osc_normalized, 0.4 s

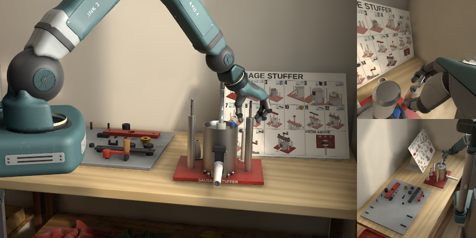R 631 275 1031, 2 34 -94, 100 -1 2, 35, tips 15 22 124, 24 72 125, 7 72 125. Base. Camera 149 -1077 1391, 19 95 -25, 98 -19 1

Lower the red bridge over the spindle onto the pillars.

[-0.004, -0.001, 0.241, 0.000, 0.000, 0.000, 0.26, 0.000, 0.000, 0.000, 0.000, 0.000, 0.000, 0.000, 0.000, 0.000, 0.000, 0.000, 0.000]
